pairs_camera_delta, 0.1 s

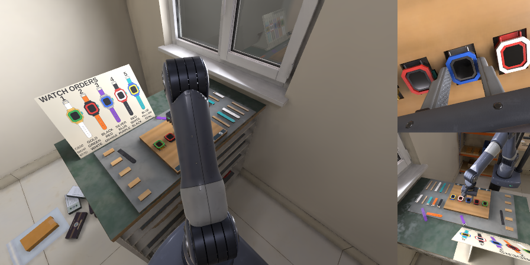R -95 -20 879, 0 69 73, 69 -52 50, 39. Base. Head -43 46. Camera 1530, 0 -69 -72

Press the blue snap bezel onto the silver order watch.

position x=+1 y=-2 z=-3 rotation rx=+0.0 ry=+0.4 rz=+0.4 grip=-8
